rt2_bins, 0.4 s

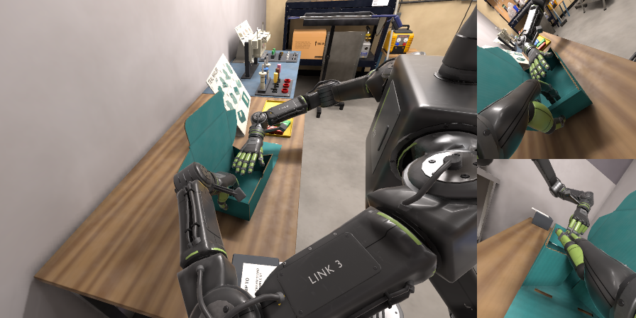R 415 -83 18, -19 50 -84, 1 86 51, 30, tips 57 103 74, 26 143 97, 4 154 102, -18 145 97, -40 123 85. L 434 105 61, 0 -5 -100, 1 100 -5, 32, tips 15 -27 124, 24 -74 125, 6 -74 124, -10 -41 64, -21 -39 58. Base. Camera 204 490 592, 34 -70 -63, -92 -40 -5

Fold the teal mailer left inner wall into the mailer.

0 128 128 128 128 128 128 177 128 128 128 128 128 128 128 128 128 128 128 128 128 128 128 129 129 118 176 128 128 160 128 134 129 128 128 128 128 129 129 128 128 131 127 128 130 128 128 128
